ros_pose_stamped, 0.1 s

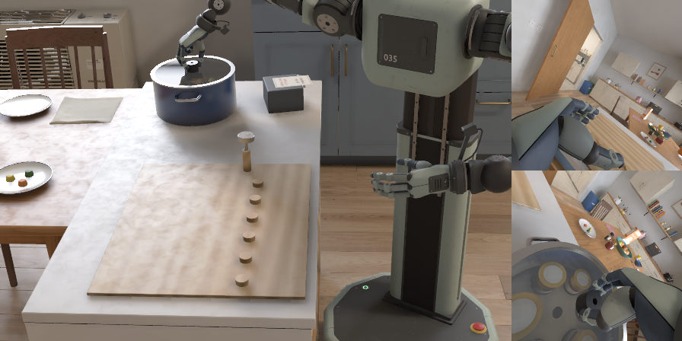R 32 -735 951, -1 -2 -100, 75 -66 1, 25, tips 12 19 104, 20 56 105, 5 58 105, -8 36 47. L 488 133 1053, -17 -98 -14, -99 17 0, 71, tips 13 2 104, 17 -81 106, 3 -81 106, -11 -82 102. Base. Camera 1677 671 1792, -71 -51 -49, -56 82 -5
right_pose: {position: {x: 0.0316, y: -0.7349, z: 0.9509}, orientation: {x: 0.912, y: 0.410, z: -0.006, w: 0.008}}
right_gripper: {position: 0.0255}
right_thumb: {thumb_x: 0.0119, thumb_y: 0.0191, thumb_z: 0.1044}
right_index: {index_x: 0.0196, index_y: 0.0564, index_z: 0.1052}
right_middle: {middle_x: 0.0046, middle_y: 0.0579, middle_z: 0.1055}
right_ring: {ring_x: -0.0081, ring_y: 0.0355, ring_z: 0.0473}
left_pose: {position: {x: 0.4880, y: 0.1330, z: 1.0527}, orientation: {x: 0.485, y: -0.579, z: 0.423, w: 0.501}}
left_gripper: {position: 0.0705}
left_thumb: {thumb_x: 0.0127, thumb_y: 0.0022, thumb_z: 0.1044}
left_index: {index_x: 0.0173, index_y: -0.0805, index_z: 0.1057}
left_middle: {middle_x: 0.0033, middle_y: -0.0813, middle_z: 0.1056}
left_ring: {ring_x: -0.0107, ring_y: -0.0816, ring_z: 0.1020}
base: {forward: 0.0000, left: 0.0000, turn_left: 0.000}

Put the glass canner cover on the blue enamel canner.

right_pose: {position: {x: 0.0318, y: -0.7342, z: 0.9495}, orientation: {x: 0.912, y: 0.411, z: -0.007, w: 0.008}}
right_gripper: {position: 0.0105}
right_thumb: {thumb_x: 0.0148, thumb_y: 0.0481, thumb_z: 0.0934}
right_index: {index_x: 0.0176, index_y: 0.0413, index_z: 0.1002}
right_middle: {middle_x: 0.0046, middle_y: 0.0419, middle_z: 0.0985}
right_ring: {ring_x: -0.0081, ring_y: 0.0365, ring_z: 0.0473}
left_pose: {position: {x: 0.4882, y: 0.1338, z: 1.0526}, orientation: {x: 0.485, y: -0.579, z: 0.423, w: 0.501}}
left_gripper: {position: 0.0706}
left_thumb: {thumb_x: 0.0127, thumb_y: 0.0030, thumb_z: 0.1044}
left_index: {index_x: 0.0173, index_y: -0.0810, index_z: 0.1055}
left_middle: {middle_x: 0.0031, middle_y: -0.0816, middle_z: 0.1052}
left_ring: {ring_x: -0.0107, ring_y: -0.0823, ring_z: 0.1020}
base: {forward: 0.0001, left: -0.0001, turn_left: 0.000}
